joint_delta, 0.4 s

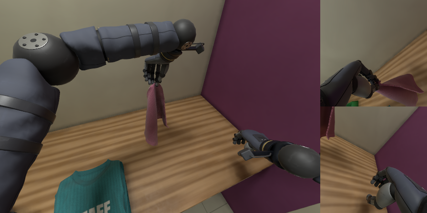R joints 61 92 -80 144 29 -57 75, 411 -320 237, 17 -2 -98, 98 -5 17, 30, tips 15 24 124, 21 69 125, 4 70 125, -12 70 122, -27 72 109. L joints 113 1 -99 68 77 -104 82, 600 19 429, -12 23 -97, -89 -45 0, 0, tips 16 -36 124, 22 -51 126, 6 -50 126, -12 -47 122, -28 -49 109. Torso joints 781. Base. Head 0 41. Camera 134 0 701, 75 0 -66, 0 -100 0

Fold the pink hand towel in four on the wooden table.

R500500500500500500500499t500500500i500500500m500500500r500500500l500500500 L500500500500500500499500t504460479i496525487m499512494r500499500l500500500 B500500500
